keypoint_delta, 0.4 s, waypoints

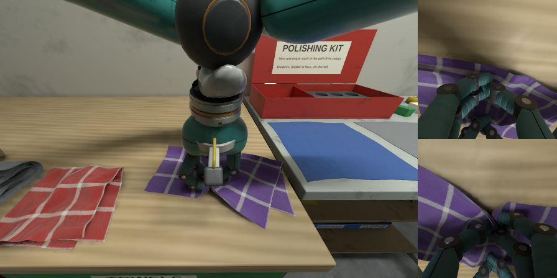R 7 218 194, -1 99 15, -100 0 -1, 0, tips 0 2 143, 12 18 144, -12 0 146. L 5 218 283, 0 99 -15, 100 0 0, 0, tips 0 0 145, 12 -1 145, -12 -2 147. Base. Head 0 33. Camera 1055, 0 54 84, 100 0 0

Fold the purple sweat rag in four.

R500495500505500500496500500t500515490i500492497m500484491 L500495500500499500500499500t500480487i500513493m500518490 B500501500 E503500
